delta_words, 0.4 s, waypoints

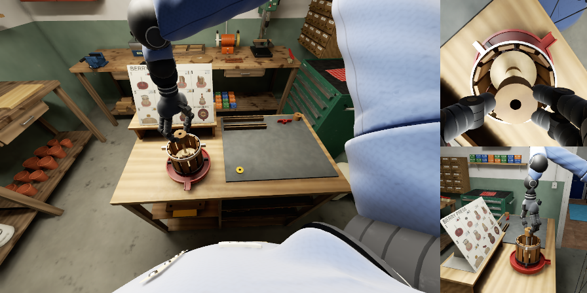R -164 425 431, -1 100 -1, -64 -1 -77, 41, tips 0 -32 176, 15 31 178, -15 32 178. Base. Head -10 50. Camera 1543, 0 77 64, 100 0 0

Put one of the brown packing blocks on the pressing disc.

R down 36 close 14t500511497i500492498m500491498 B500500500
